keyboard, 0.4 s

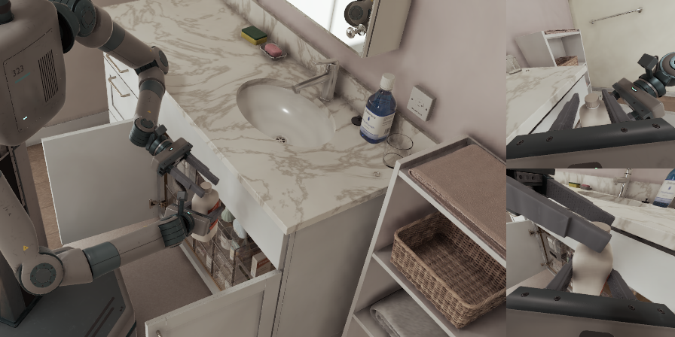R -35 1288 1299, 35 43 83, 92 0 -39, 67. L -37 1189 1284, 79 29 -54, -57 2 -82, 56. Camera 1950, 5 65 76, 100 -8 0

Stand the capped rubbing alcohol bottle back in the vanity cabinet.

R> x4 L> f3 w1 k3 q11 l3
